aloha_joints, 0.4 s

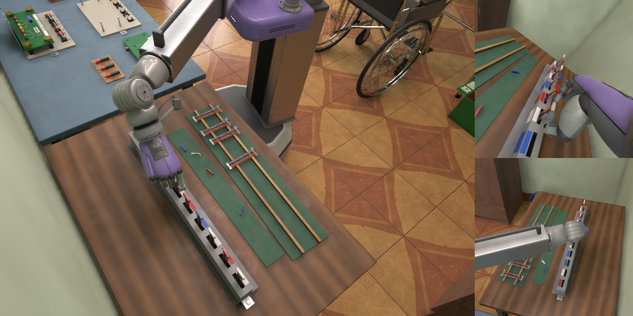R joints -45 89 294 35 -66 -57, 569 667 904, -5 7 -100, -7 100 7, 4, tips 18 30 105, 19 64 103, 7 33 70, -8 29 64, -17 31 57. Torso joints 607. Base. Camera 651 1084 1593, -30 -50 -81, -90 43 7
[-0.777, 1.555, 0.294, 0.611, -1.147, -0.991, 0.04, 0.018, 0.030, 0.105, 0.019, 0.064, 0.103, 0.007, 0.033, 0.070, -0.008, 0.029, 0.064, -0.017, 0.031, 0.057, 0.607, 0.000, 0.000, 0.000]

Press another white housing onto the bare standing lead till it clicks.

[-0.778, 1.564, 0.294, 0.601, -1.159, -0.983, 0.00, 0.019, 0.044, 0.098, 0.021, 0.051, 0.097, 0.007, 0.032, 0.071, -0.008, 0.029, 0.064, -0.016, 0.031, 0.058, 0.607, 0.000, 0.000, 0.000]
